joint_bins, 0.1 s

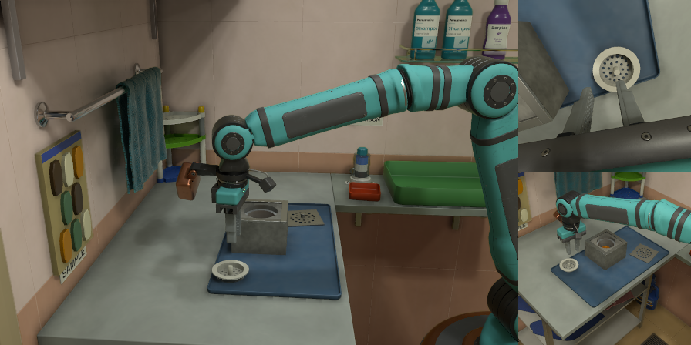R joints -10 14 91 0 75 17, 784 130 99, 0 0 -100, 13 99 0, 30. Camera 642 1144 607, 8 -94 -33, -100 -8 0

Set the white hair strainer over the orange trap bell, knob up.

128 129 130 128 125 128 70
